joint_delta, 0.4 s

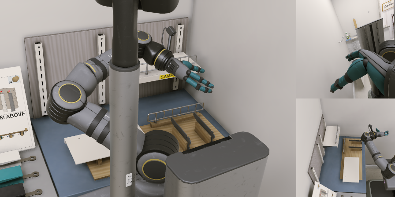R joints 126 -68 70 118 -11 84 158, 190 -226 1191, -35 -85 -38, -93 38 0, 81, tips 13 -10 103, 18 89 104, 3 90 105. Torso joints 570. Base. Camera -645 457 1775, 73 -44 -53, -49 -87 4

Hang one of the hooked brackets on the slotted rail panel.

R498500498503499499500500 B564467455
